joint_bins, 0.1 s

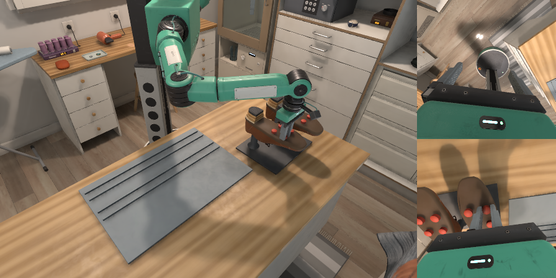R joints 74 73 -68 79 -95 97 44, 559 -608 164, -1 0 -100, -63 -77 0, 19. L joints 121 45 -89 119 -59 100 -104, 416 184 371, 0 0 -100, 0 -100 0, 110. Torso joints 634. Base. Camera 376 -1391 797, -9 75 -65, 99 12 0

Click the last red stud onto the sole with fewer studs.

128 128 128 128 128 128 128 78 128 128 128 128 128 128 128 255 128 128 128 128
